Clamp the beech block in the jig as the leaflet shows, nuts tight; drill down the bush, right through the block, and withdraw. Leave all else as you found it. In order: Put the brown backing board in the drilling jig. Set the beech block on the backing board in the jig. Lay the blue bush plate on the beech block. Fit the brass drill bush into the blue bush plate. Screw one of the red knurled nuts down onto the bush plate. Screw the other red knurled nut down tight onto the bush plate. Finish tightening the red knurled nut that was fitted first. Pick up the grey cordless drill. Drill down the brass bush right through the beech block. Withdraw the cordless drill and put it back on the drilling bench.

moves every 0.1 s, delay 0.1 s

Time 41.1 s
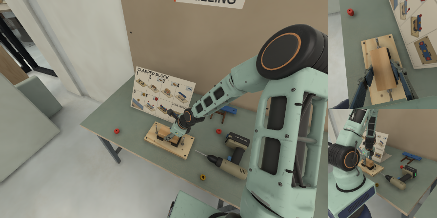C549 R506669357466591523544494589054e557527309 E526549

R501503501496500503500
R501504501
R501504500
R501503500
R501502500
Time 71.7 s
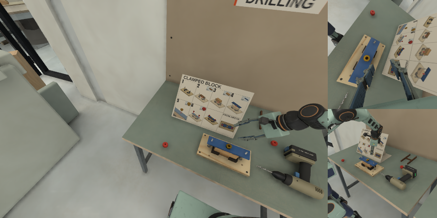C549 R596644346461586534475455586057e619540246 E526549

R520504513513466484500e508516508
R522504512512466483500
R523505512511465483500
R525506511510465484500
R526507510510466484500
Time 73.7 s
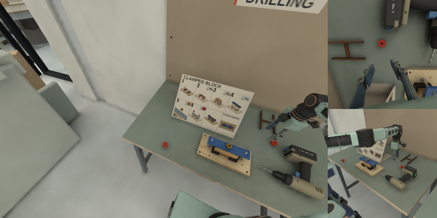C549 R650664355495599510482509402057e628580265 E526549

R513511492496484496500e499511505
R510509493497486496500e500507503
R509508494497488497500
R507507494497490498500
R506505495498493499500
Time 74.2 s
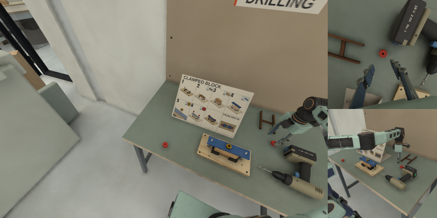C549 R657670350499600503512503401057e627585267 E526549

R504503496498495499500
R502502498
R501501500500499500500
hold
R500500499500500500500
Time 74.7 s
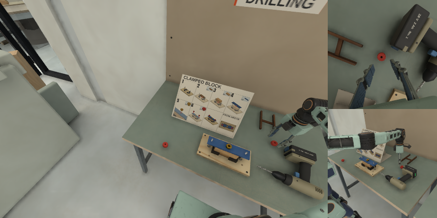C549 R658672349500600500521500402057e627586268 E526549

Re500507498
R500500500
hold
hold
R503502501
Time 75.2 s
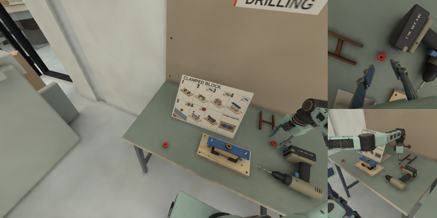C549 R658673349500600500521500402057e627588268 E526549

R508506501
R510511501
R511514501
R508514502
R504514501
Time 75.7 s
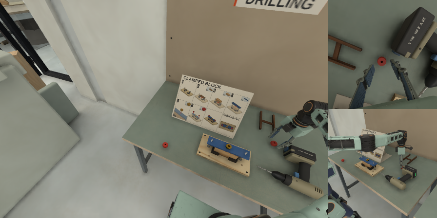C549 R662677349500600500521500402057e626591271 E526549

R501511500
R501507500
hold
hold
R500500500500500500464
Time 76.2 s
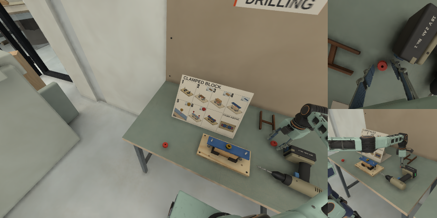C549 R664682349500600500521500402057e625593273 E526549

hold
hold
hold
hold
hold
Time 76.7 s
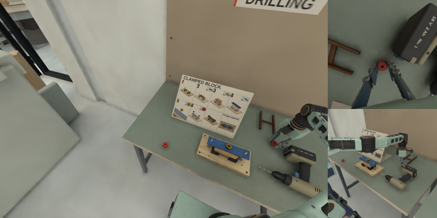C549 R664682349500600500521500402032e625593273 E526549

hold
hold
R500488500e501497496
R499473500e503488495
R493459497499497500500e504479490
R486451494499492500500
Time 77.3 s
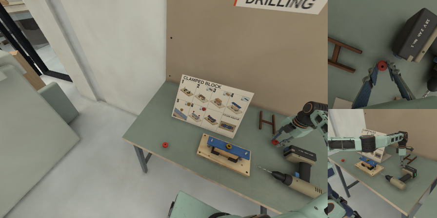C549 R663676349500600500521500402031e626590271 E526549

R476455490500483500500
R468464487499474501500e505478474
R464474486499471501500e504486476
R464482486499471501500e503489478
R464486485499471502500e502491481
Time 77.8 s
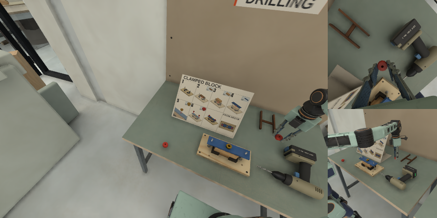C549 R650654344502600500554499416031e629577259 E526549

R465488486499470502500e501492483
R464490486499470501500e501495485
R464490486499471501500e501496486
R463492486499471501500e500495488
R461493485499470501500e500497488
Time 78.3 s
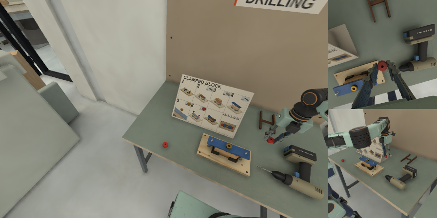C549 R630647336501600500591499458031e630573248 E526549

R458495484499471501500
R457499483499473501500
R462507485499481501500
R471514489499489502500e501508498
R485517494499495502500e502513499
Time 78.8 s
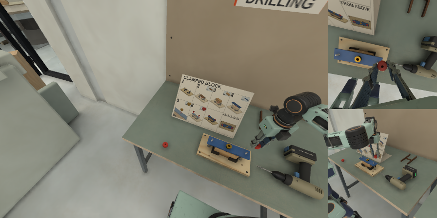C549 R608646328502600500600498506031e630571243 E526549

R495515498
R499510500
R499506500
R500503500
hold
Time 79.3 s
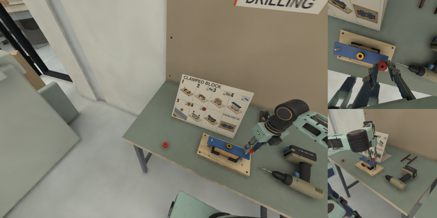C549 R604653326500600499599500510031e630575243 E526549

hold
hold
R500503500501499500500
R500507499501497500500
R501509499501497501500
R500509499501498501500
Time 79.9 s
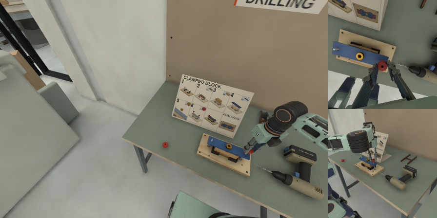C549 R604654326500600500599500513031e630576242 E526549

R500509500
R501509500
R501507500e501507499
R501505499
hold
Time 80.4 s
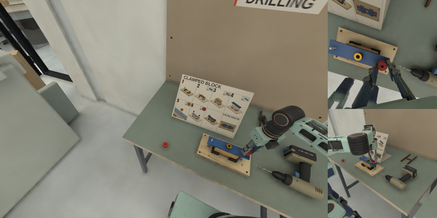C549 R604659326499600501599501514031e631579242 E526549

hold
R501505499499523500500
R501505499499546500500e500501501
R501505499499554501500e500503500
R501505499500555501500e500503499
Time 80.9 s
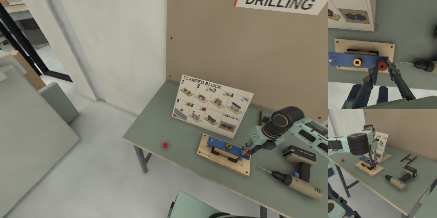C549 R604659326499600501598501481031e631579242 E526549

R501504499499556500500e500501502
R501504499499555501500e500499500
R501504499499555501500e500500500
R501504499499555500500e500500502
R501504499499554500500e500499501
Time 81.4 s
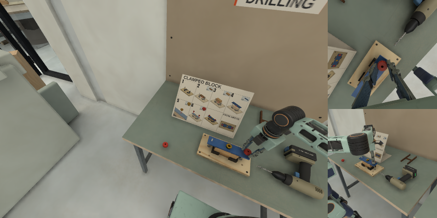C549 R604659326499600501533502406031e631578242 E526549

R501504499500555501500e500501499
R501504499500555501500e500502500
R501504499499555501500e500501502
R501504499499555501500e500499501
R501504499499555501500e500499501
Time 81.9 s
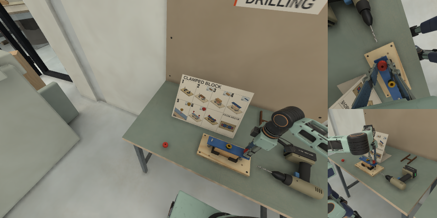C549 R604659326499600502435501424031e631578242 E526549

R501504499499556501500e500499501
R501504499499555501500e500499500
R501504499500554501500e500501499
R501503499500555501500
R501503499499555501500e500499501
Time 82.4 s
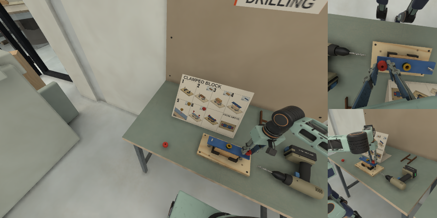C549 R604659326499600502401499517031e631577242 E526549

R501503499499555501500
R501503499499555501500e500500500
R501503499500555501500e500502499
R501503499500555501500e500501499
R501503499499555500500
